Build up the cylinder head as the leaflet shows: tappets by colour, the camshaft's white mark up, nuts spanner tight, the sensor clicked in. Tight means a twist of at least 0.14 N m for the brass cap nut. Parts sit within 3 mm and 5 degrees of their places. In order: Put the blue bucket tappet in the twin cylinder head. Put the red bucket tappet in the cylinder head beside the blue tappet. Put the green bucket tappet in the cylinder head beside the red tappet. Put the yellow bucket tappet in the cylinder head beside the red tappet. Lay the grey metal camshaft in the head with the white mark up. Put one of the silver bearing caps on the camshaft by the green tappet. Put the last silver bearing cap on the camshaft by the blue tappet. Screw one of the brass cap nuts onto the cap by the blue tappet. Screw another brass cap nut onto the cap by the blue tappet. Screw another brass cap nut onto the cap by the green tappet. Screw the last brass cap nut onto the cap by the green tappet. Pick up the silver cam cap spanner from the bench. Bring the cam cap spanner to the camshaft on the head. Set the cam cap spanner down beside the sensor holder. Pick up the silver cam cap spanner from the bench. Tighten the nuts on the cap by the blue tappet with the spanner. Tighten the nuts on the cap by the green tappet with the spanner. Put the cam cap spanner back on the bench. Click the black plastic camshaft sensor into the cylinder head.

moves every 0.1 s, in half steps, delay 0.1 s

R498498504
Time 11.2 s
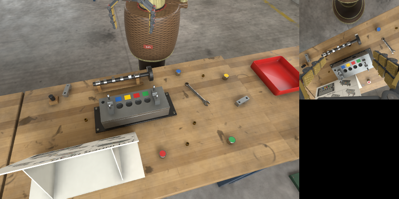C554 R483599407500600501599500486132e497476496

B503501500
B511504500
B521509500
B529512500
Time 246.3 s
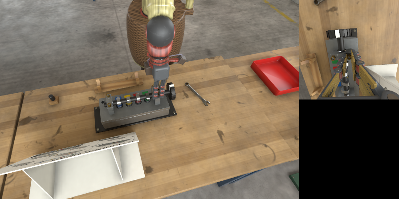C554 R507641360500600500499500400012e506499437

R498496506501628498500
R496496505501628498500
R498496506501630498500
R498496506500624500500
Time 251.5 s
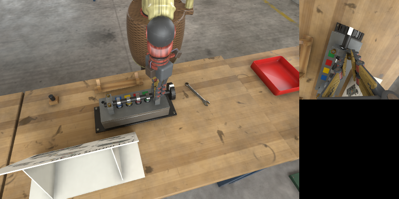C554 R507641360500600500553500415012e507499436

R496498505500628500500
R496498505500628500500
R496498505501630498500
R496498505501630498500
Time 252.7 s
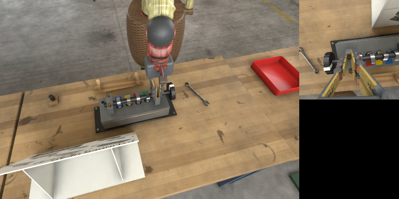C554 R507641360500600499401500483012e507499437

R497498507503498499508
hold
hold
hold
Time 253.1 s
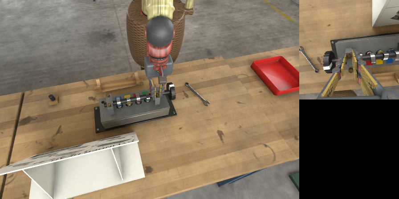C554 R506641360500600500401500483021e506499437

hold
hold
hold
hold
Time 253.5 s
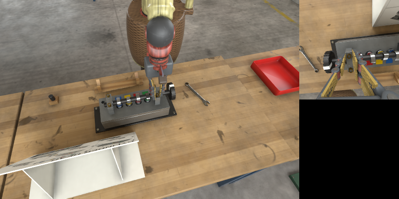C554 R507641360500600500402500483020e506499436

R499482502498500499510
R501466503
R511444509500496500500
R529434519500492500500
R562444533500488500500
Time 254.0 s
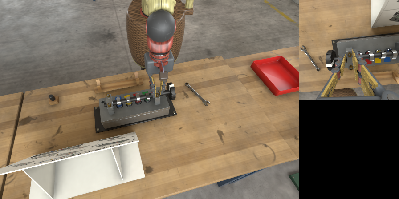C554 R507636361500600500402500482020e507496440

R593466547500484500500
R614494554502480501500
R618510554500478500500
R613530556501476498500
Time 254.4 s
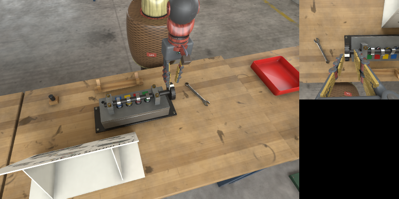C554 R527629370499600500405499470030e516491449

R609542554501476498500
R602558551501476498500
R594574546501476498500
R573590537501478498500
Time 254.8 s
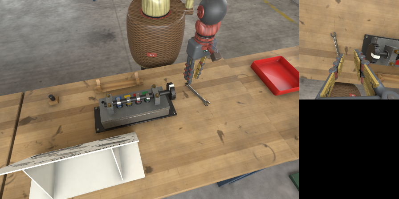C554 R547637379499600500410499456030e524493449

R554596527501482498500
R530586517501486498500
R513566510499490497500
R502540505
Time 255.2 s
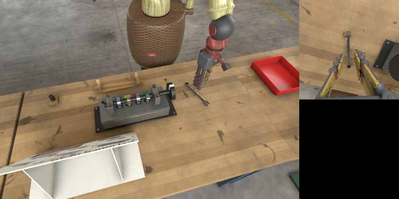C554 R559655384499600501417499445030e533502442

R498520504499498497500
R499506502
hold
R499498502
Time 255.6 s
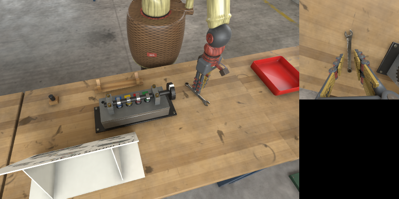C554 R559661385500600500418500442030e535505439

hold
hold
R497512503
R494528504
R494546504
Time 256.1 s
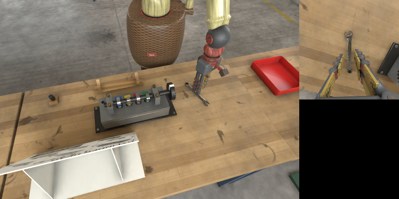C554 R559663385500600500418500442030e535506439

R497550503
R498540504
R498522504
hold
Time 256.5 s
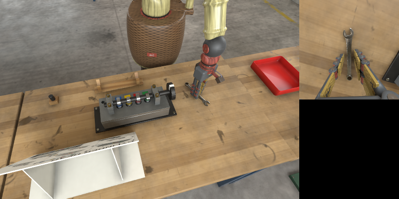C554 R559672385500600500418500442030e537512434

R497500503500502500490
R497500503500502500490
R498500504500500500490
hold
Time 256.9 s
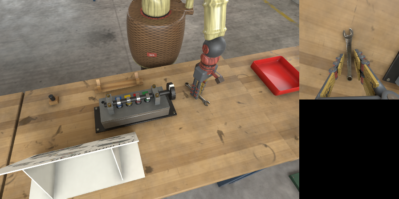C554 R559672385500600500418500443030e537513434

hold
R497500503500500500473
hold
hold
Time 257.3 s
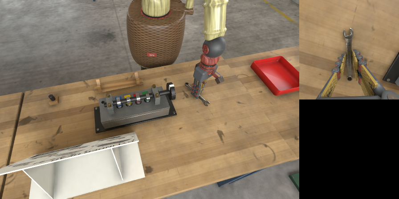C554 R559673385500600500418500443020e537513434

hold
hold
hold
hold
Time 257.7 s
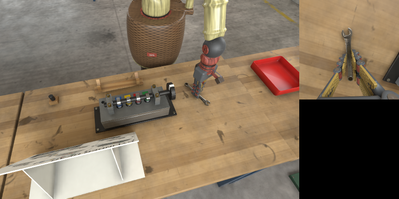C554 R559673385500600500418500443013e537513433

hold
hold
R499486502
R497468501498496499500
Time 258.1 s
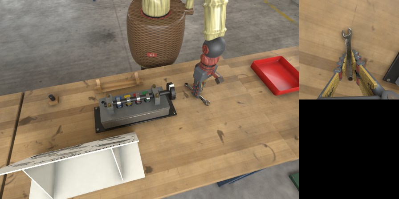C554 R559673385500600500418500443013e537513433

R496434500498486499500
R489404500500476500500
R478382495500468500500
R465376490502460501500
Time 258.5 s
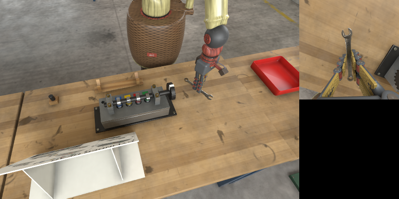C554 R558659385500600500425500434013e534505439

R448380485502456501500
R431388478501452503500
R411404474501450503500
R398418470501448503500
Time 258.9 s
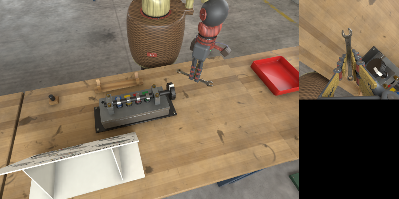C554 R547637381500600500449500414013e525493450

R388436466499448502500
R380450465499448502500
R376466464499450502500
R373478462501450503500
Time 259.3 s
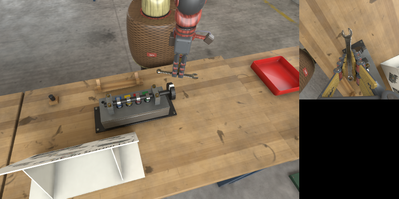C554 R525625374501600500483500402013e514488454

R372492464500450504500
R371502461498452504500
R376520464499454502500
R384534467499458502500
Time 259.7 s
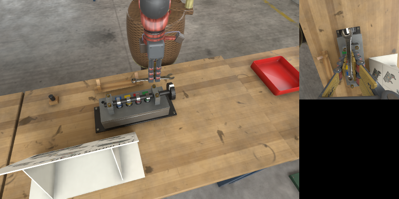C554 R500624367501600500516500401013e505489450

R409550475499466502500
R440556483498474504500
R470552494498484504500
R490538498
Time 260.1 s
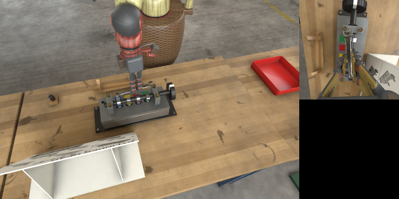C554 R484635362500600501538501407013e497496441

R499522502
R501512503
hold
hold
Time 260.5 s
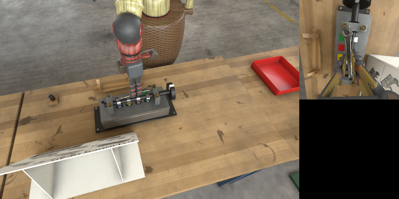C554 R484640362500600500539500408013e496499438

R497496501
hold
hold
R501500507501502498500
R506502511501504498500
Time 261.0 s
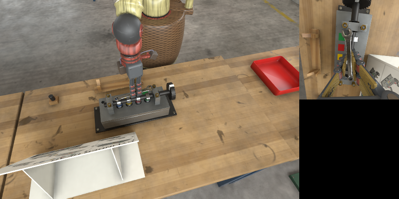C554 R484640361500600500539500408013e496499438

R510502513
R511496511
R512496514500500500500
R512496514
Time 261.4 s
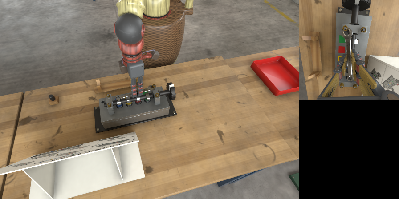C554 R485640363500600500536500407013e497498438

R514498514
R513500516
R512500518503504497500
R510500524503512497500
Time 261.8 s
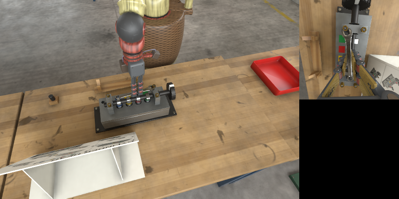C554 R485640363499600498535499407013e497498440

R509500530503524497500
R508500534504532495500
R509500536504536495500
R511500535504536495500
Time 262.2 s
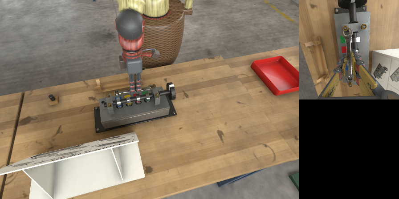C554 R484640367498600498518498402013e497496442

R514500534504536495500
R515500532505536493500
R517500533502538494500
R519500532502538494500
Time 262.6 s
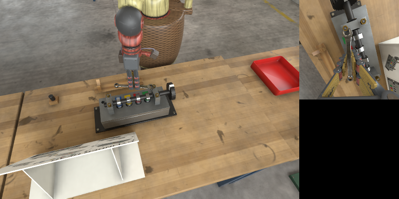C554 R483640372498600499491499400013e497495444

R521498528502536494500
R522498526502534494500
R522498520502528494500
R521498513500520496500
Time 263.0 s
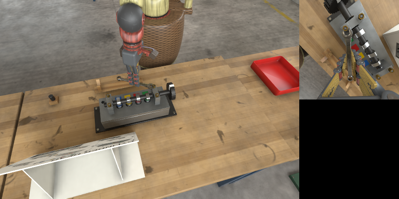C554 R484640377498600500466499406013e498494447

R519498506500510496500
hold
hold
hold
R513498495500492496500
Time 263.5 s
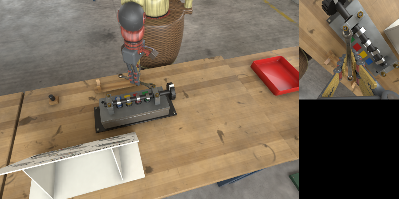C554 R484640379498600500459499409013e498493448

R508496492500486496500
R499496493500488496500
R492496494499488497500
R485496485499476497500
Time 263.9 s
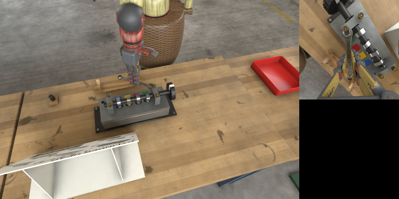C554 R484641378499600501465500406013e497494447

R480496470498458499500
R487496447500430500500
R502496427499406502500
R519496423499396502500
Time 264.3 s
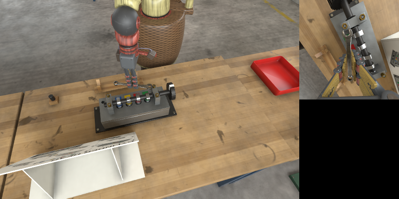C554 R481641372500600500493500400013e495496443

R530498432499402502500
R532496455498424499500
R526494478498450499500
R517494501498476499500
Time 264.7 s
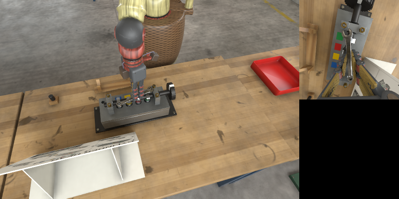C554 R486641357500600501555501417013e497501435

R512496514
R508498516
R508498516501500498500
hold
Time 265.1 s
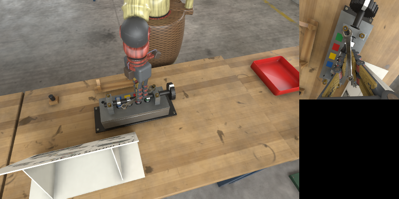C554 R489640357499600499564499423013e499500436

R508500518
R506500522503506497500
R503500525503514497500
R498500530505524498500
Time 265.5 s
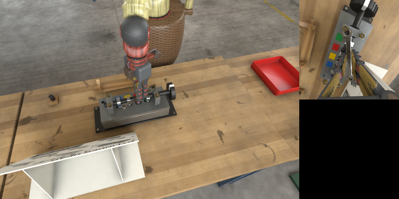C554 R489640358499600498563498422013e499499437

R497500533505532498500
R498500536506536496500
R500500537506534496500
R504500532506528496500
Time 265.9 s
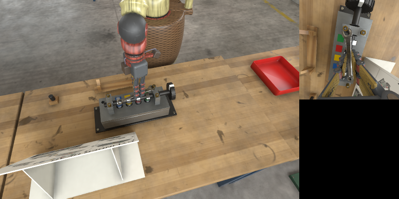C554 R486640361499600497546498411013e498498439

R508500527506520496500
R511500520506512496500
hold
hold
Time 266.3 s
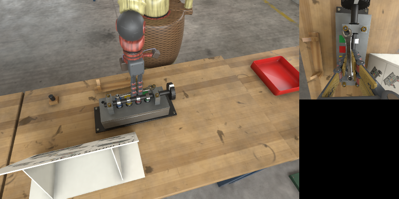C554 R485640364498600497532498405013e498497441

R513500516504504495500
R512500518504508495500
R510500522504516495500
R512502524504518495500
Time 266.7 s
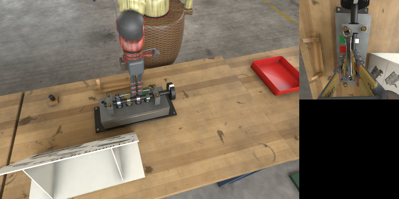C554 R484640364498600497530498405013e498497441

R512502522504518495500
R513502521504514495500
hold
hold
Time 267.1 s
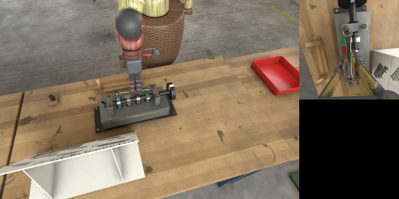C554 R484640366498600498519498402013e497496442

hold
R517500507504496495500
R517496505504490495500
R517486505
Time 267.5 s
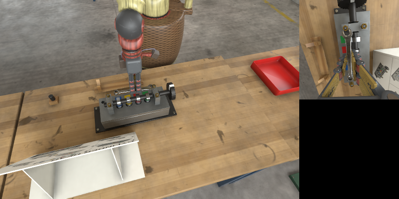C554 R484640366498600498520499402013e497496442

R515472506504496495500
R516454498502494494500
R516446483502490494500
R513460447502484496500
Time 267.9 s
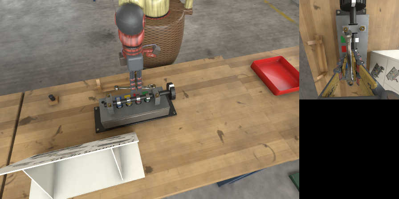C554 R485634365499600499526499403013e498495443

R509484415502480496500
R503518419501480498500
R500538444500484500500
R498538478
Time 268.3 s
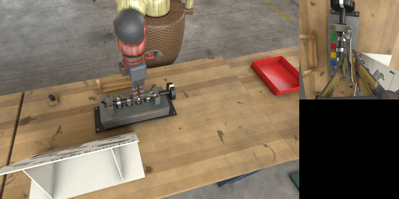C554 R487634351500600501538501408013e498499435

R501526498
R499516508
R498510506
hold
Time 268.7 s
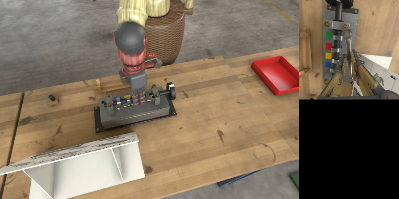C554 R487639349501600500540500408013e497504430

hold
hold
R499498502
hold
R499500508500504500500
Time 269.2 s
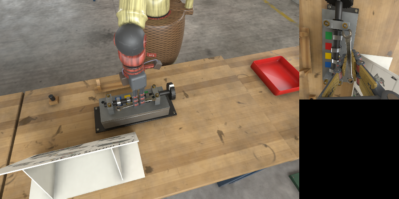C554 R487640349500600500540500408013e497504430

R500502515500514500500
R502502520499518502500
R509500519
R516500518500504500500
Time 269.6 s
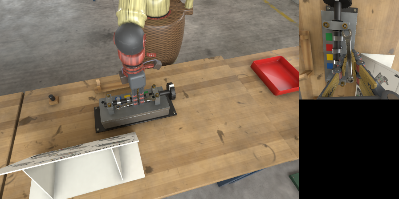C554 R486640351500600500533500406013e497503431

R521502517
R523504518
R523504518
R522504520504502495500
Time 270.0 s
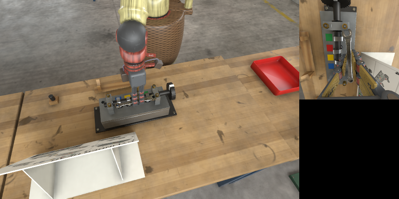C554 R487640351499600498531498405013e498502433

R517502522504508495500
R514502528504518495500
R513502531504526495500
R513504536504532495500
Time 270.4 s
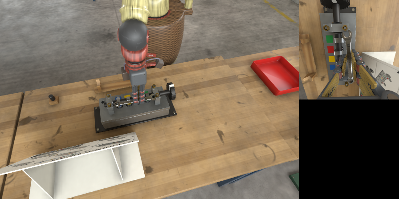C554 R487640353498600497525498403013e499501434

R513504536505534493500
R515504537507534494500
R518504536507532494500
R518506534504532495500
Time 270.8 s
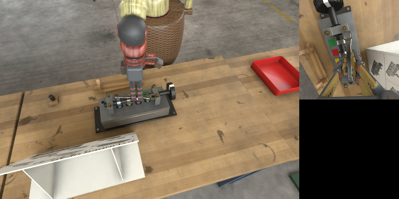C554 R486639357498600497502497400014e498499437

R518506534504532495500
R518504534504532495500
R518502534504532495500
R520502530504526495500
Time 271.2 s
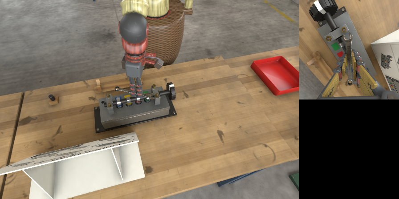C554 R487640362498600498477498403014e499498439

R520502526504518495500
R518502518504510495500
hold
hold
